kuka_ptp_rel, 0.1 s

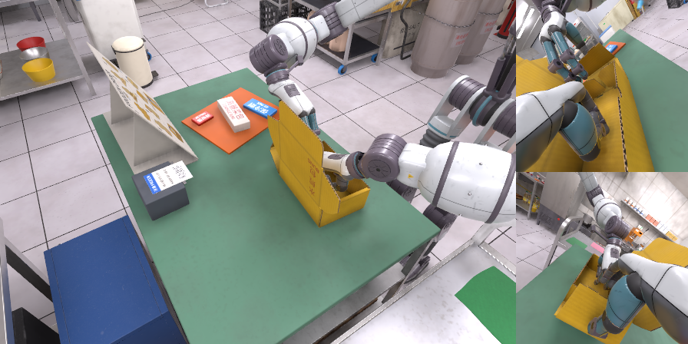R joints 39 44 -31 101 93 -72 -57, 592 -166 105, 2 23 -97, 8 97 23, 85, tips 21 4 153, 30 109 154, 6 110 154. L joints 66 37 -82 102 61 -38 -14, 616 -38 18, 19 -6 -98, -24 96 -11, 0, tips 30 -54 100, 29 -45 146, 8 -55 93. Torso joints 552. Base. Camera 1068 398 731, -35 -60 -72, -86 52 -1

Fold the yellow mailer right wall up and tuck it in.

R: PTP_REL {A1 -1.53, A2 -0.59, A3 1.92, A4 -0.51, A5 3.23, A6 0.76, A7 -2.42}
R: GRIP(83.4)
